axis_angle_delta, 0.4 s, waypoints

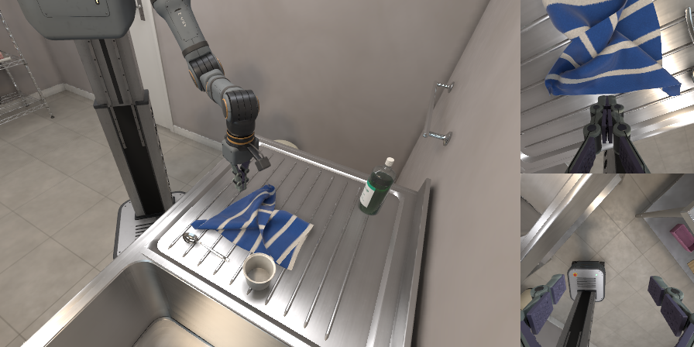R 641 -216 246, 0 0 -100, 0 -100 0, 106. L 538 349 83, 0 0 -100, 39 -92 0, 0. Camera 1059 226 601, -71 24 -67, 28 96 5

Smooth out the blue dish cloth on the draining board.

right position: 0.0 0.0 0.0; rotation: 0.99 -0.17 -0.02 0.1
left position: 1.2 -2.1 0.0; rotation: -0.05 -0.07 1.00 0.8
